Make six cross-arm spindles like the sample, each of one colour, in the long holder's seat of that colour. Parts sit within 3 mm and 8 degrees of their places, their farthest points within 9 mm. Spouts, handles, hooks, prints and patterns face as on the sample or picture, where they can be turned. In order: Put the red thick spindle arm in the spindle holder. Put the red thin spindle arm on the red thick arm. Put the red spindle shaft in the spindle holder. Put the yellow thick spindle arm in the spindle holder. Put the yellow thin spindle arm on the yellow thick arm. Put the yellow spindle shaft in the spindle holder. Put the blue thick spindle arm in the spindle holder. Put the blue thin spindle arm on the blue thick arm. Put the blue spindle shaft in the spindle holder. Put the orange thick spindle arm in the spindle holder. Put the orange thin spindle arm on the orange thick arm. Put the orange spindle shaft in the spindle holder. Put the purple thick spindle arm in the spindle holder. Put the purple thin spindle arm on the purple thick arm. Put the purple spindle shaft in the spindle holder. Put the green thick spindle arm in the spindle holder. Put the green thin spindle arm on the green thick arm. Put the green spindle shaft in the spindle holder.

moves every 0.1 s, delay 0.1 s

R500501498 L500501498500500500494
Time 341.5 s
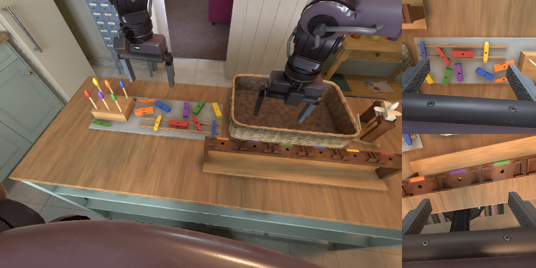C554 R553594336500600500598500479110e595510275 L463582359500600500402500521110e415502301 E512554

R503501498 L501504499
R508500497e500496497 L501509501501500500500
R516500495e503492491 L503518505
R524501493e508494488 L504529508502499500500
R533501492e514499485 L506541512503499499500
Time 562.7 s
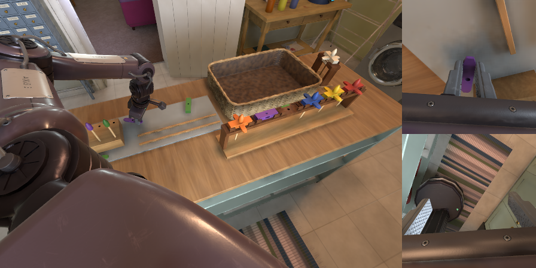C554 R637593268500600500580500440110e612513198 L430654381467594507480501402017e410550329 E536554

L554495471499512498500
L555494470499512498500e521496515
L555494470499512497500e525495517
L555494470498512497500e530496518
L555494470498512498500e535496517
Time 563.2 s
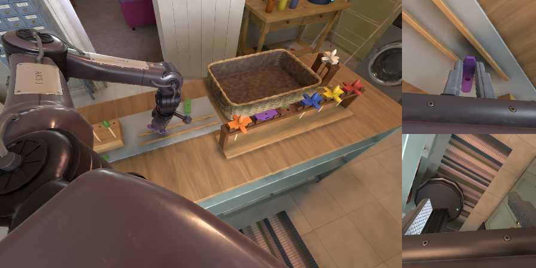C554 R637593268500600500580500440110e612514198 L459651366473595513458501409017e418549335 E536554

L555494470499512498500
L555495470499513498500e546491516
L555494470498513498500e551489514
L555493470498512498500e553486510
L556494470498512498500e555488506
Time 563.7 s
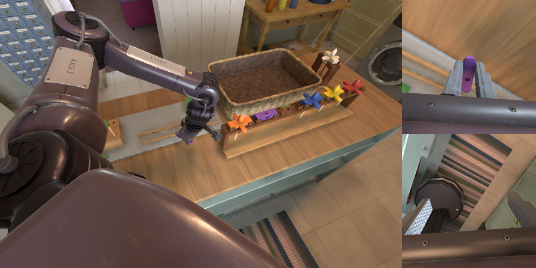C554 R637593268500600500580500440110e612513198 L489647350479597516438500422017e440545344 E536554

L555494470499512498500e553492502
L555494470498512498500e554490497
L555494470498512498500e553490493
L555494470498512498500e551494489
L555494469498512498500e549497486
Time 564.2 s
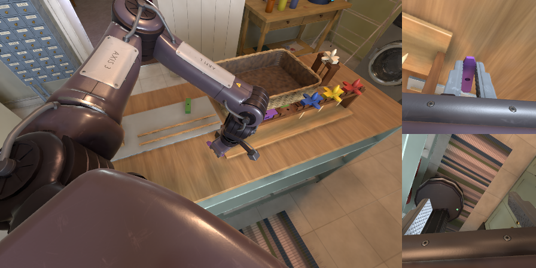C554 R637593268500600500580500440110e611514198 L519644334486598517422500438017e469540344 E536554

L555494469498512498500e550491480
L554494471498512498500e547491477
L551492479498511499500
L547489489499510499500
L539485505499508499500
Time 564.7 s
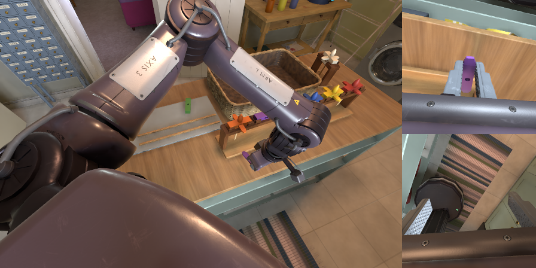C554 R637593268500600500580500440110e611514198 L549640320492599515410500457017e494536333 E536554

L531481520499505499500
L523478536
L517477546500501500500
L513478545
L510482537
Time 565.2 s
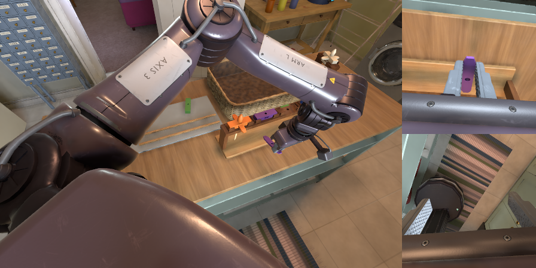C554 R637593268500600500580500440110e611513198 L565629334494599514406500465017e501532328 E536554

L506488525
L503492514
L501497505
hold
hold
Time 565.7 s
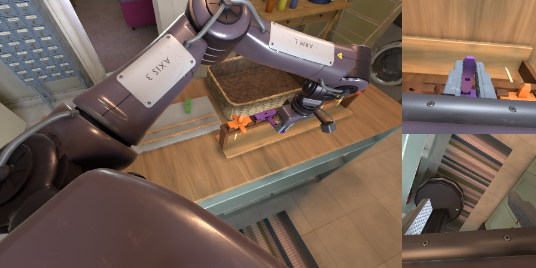C554 R637593268500600500580500440110e611514198 L569623347494599514406500465017e502531326 E536554

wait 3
L499501498
L499502498
hold
hold
L499500499
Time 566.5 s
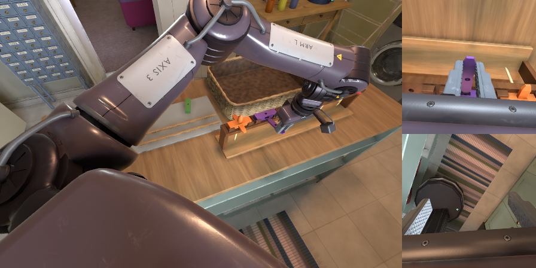C554 R637593268500600500580500440110e611514198 L569624347494599514406500465017e502531326 E536554

hold
L497501502
L496501505
L496502506
L496502505
L496502503
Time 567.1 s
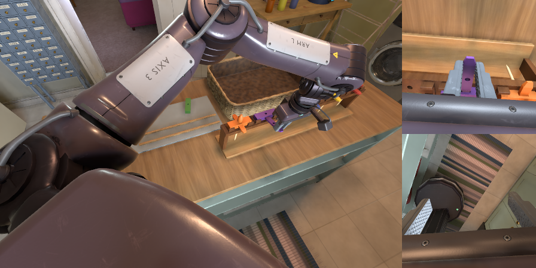C554 R637593268500600500580500440110e611514198 L567624349494599514406500465017e502531327 E536554

L497502502
L500502502
L502501502
L500502502502500500500
L496502499503500500500
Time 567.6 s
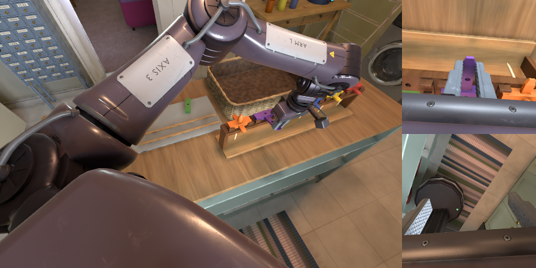C554 R637593268500600500580500440110e611514198 L567624351494599514406500465017e502532327 E536554

L496504499507500502500
L499506501511500504500
L501505500509500504500
L501502499
hold
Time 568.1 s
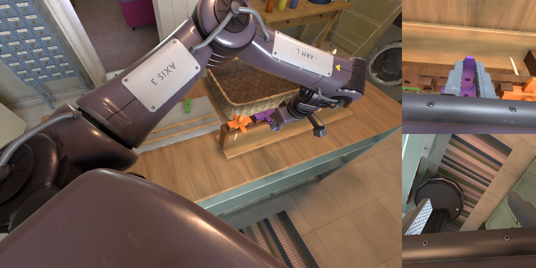C554 R637593268500600500580500440110e611514198 L566626352490596527406500465017e505532324 E536554

hold
hold
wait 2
L500500498
hold
hold
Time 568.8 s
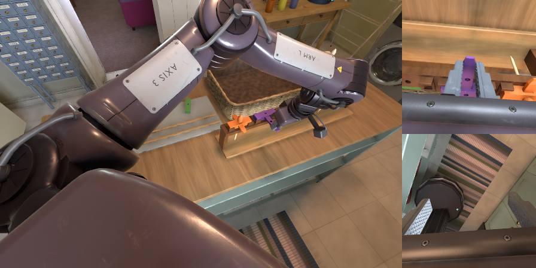C554 R637593268500600500580500440110e611514198 L567626352490596527406500465017e505532324 E536554

hold
L498502501503500501500
L496503505506500502500
L494503512505500502500
L491502518503500501500
L492501518
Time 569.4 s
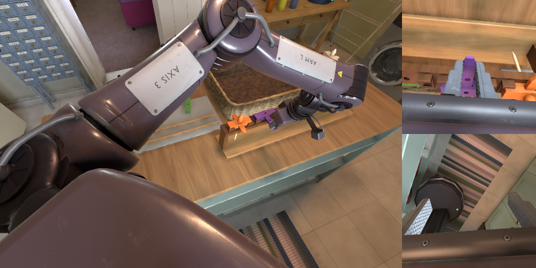C554 R637593268500600500580500440110e611514198 L566627354488594532406500465017e506533323 E536554

L493500513
L496500505
hold
hold
L500500498500500500510
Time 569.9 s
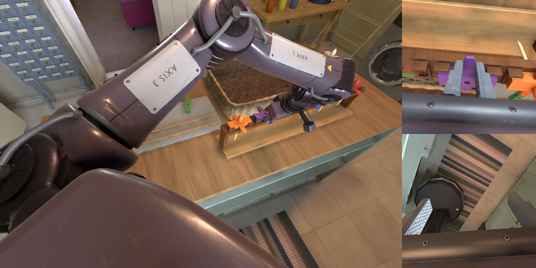C554 R637593268500600500580500440110e611514198 L563627361488594533406500465017e504533325 E536554

L499500498500500500509
hold
hold
hold
hold
hold
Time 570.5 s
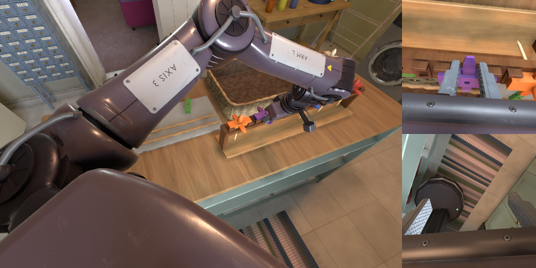C554 R637593268500600500580500440110e611514198 L563627361488594533406500465026e504533325 E536554

hold
L500495497
L500488496
L496477493
L490469489e492476498
L485466487e488469497
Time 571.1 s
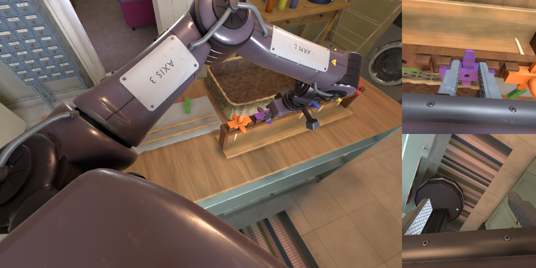C554 R637593268500600500580500440110e611513198 L562622360488594533406500465026e502529325 E536554

L482468487e485472498
L485477489e489481498
L491487493e496489497
L496495496
L499499498
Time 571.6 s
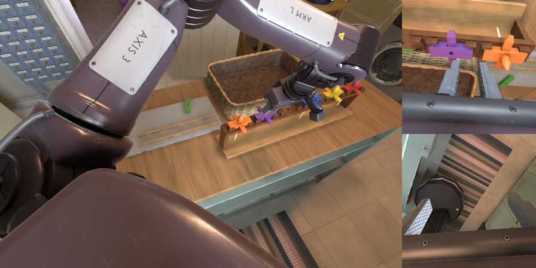C554 R637593268500600500580500440110e612514198 L555607355488594533406501465026e495515324 E536554

hold
hold
hold
B503495506
B509488515
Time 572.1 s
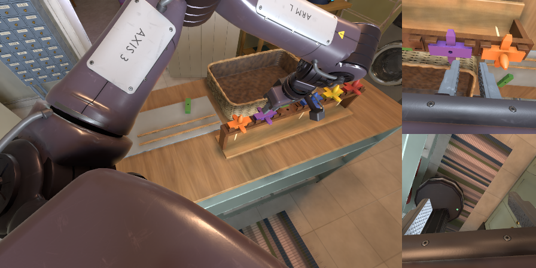C554 R637593268500600500580500440110e611514198 L555607355488594533406500465026e494515324 E536554

B517479526
B523472535
B529465545
B534459552
B538455558
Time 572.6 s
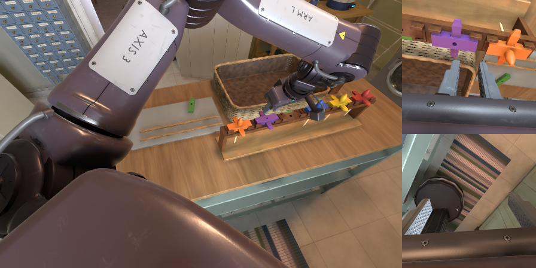C554 R637594269500600500580500440110e612514201 L556607356488593533406500465026e496516326 E536554

B541453563
B543452566
B544451566
B543451565
B541452562
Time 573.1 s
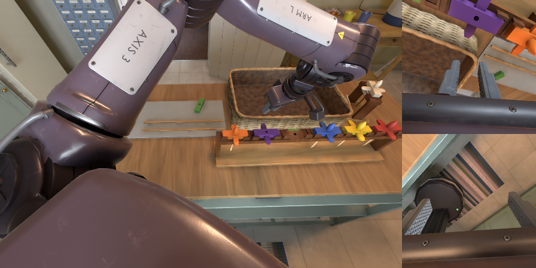C554 R637594269500600500580500440110e611514201 L555607356488593533406500465026e495516326 E536554

B538455558
B533460552
B528466544
B522473535
B516481525
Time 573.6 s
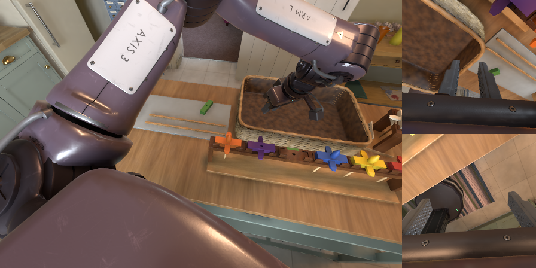C554 R636594269500600500580500440110e610514200 L554607356488593533406500465026e493515325 E536554

B509489515
hold
hold
hold
hold
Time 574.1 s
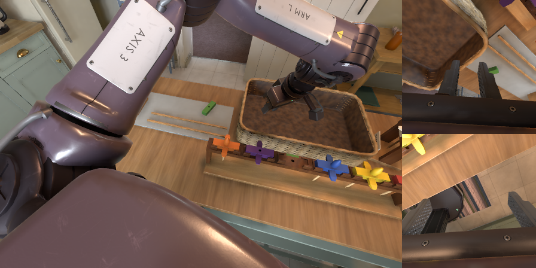C554 R636593269500600500580500440110e611514199 L555607356488594533406500465026e494515325 E536554

hold
hold
hold
hold
hold
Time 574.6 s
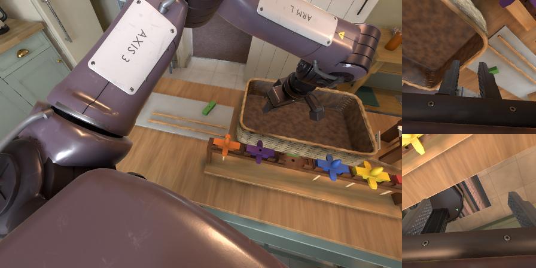C554 R637594269500600500580500440110e611514200 L555607356488593533406500465026e494515325 E536554

hold
L495501502498500499507
L491502506495500498500
L484503511490500496500
L477504516485500494500
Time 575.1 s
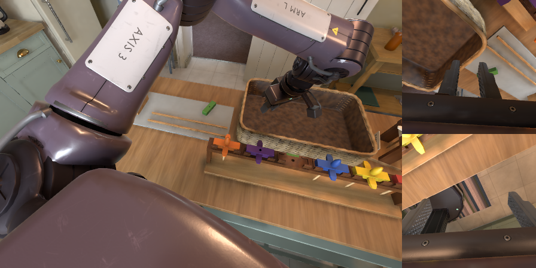C554 R637594269500600500580500440110e611514200 L553607357489595530406500465026e491515327 E536554

L467505522480498492500
L460505525477496491500
L456505527477493490500
L453504527479490489500
L451503526482487490500
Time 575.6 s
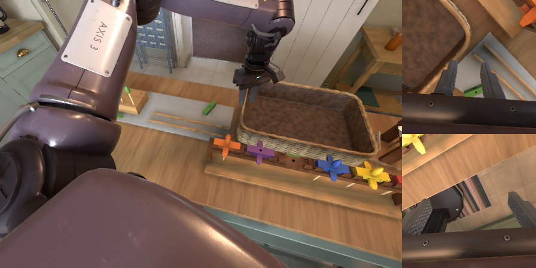C554 R637594269500600500580500440110e611514199 L536610369503600494409500459033e469520339 E536554

L450503525484484491500
L449502524487481491500
L448502523490478491500
L447503521492475492500
L447503520494472494500
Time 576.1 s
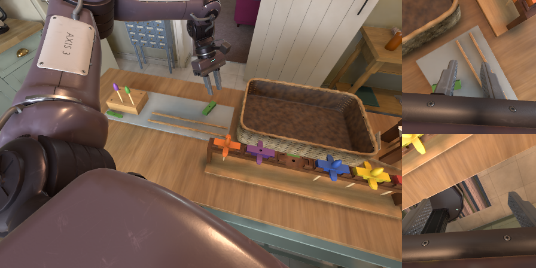C554 R637594269500600500580500440110e611514199 L512610382525593472424501435033e444529342 E536554

L446503520497470496500
L445503519499468497500
L444503517500466499500
L444502515500464502500
L444502514500463503500
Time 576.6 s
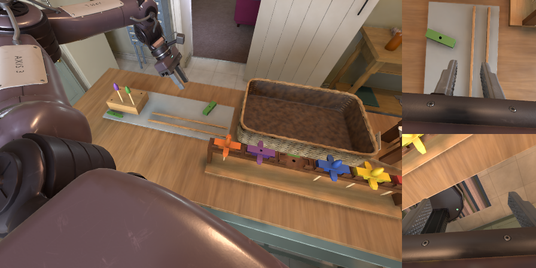C554 R637593269500600500580500440110e612514199 L479612395548587490477501403033e415539333 E536554

L445503513500463504500
L445503512500463505500
L444503512499463504500
L444503511498464504500
L443503510498464504500
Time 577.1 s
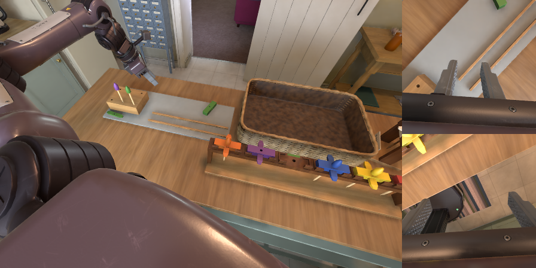C554 R637593269500600500580500440110e612514200 L449614403538590520546500411033e397550319 E536554

L442503510498463504500
L443503509497463503500
L447502508497466502500
L452502507497469502500
L462504505498475502500
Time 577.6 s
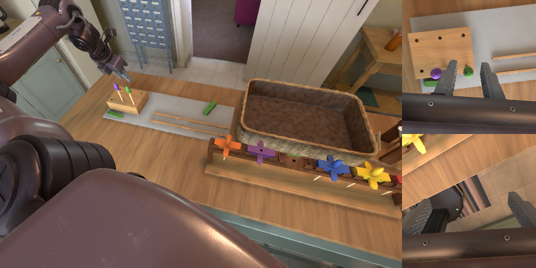C554 R637593269500600500580500440110e612514200 L417615409514593533592500461033e394554313 E536554

L474506503499483501500
L486508501499491501500
L495510500500496501500
L499507499500499500500
hold
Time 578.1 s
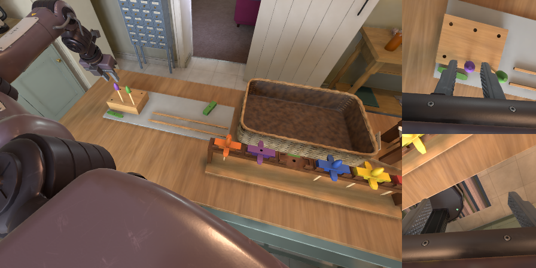C554 R637593269500600500580500440110e612514200 L405618411503594533599501489033e395553315 E536554

hold
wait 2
L501500499
L502500499
hold
hold
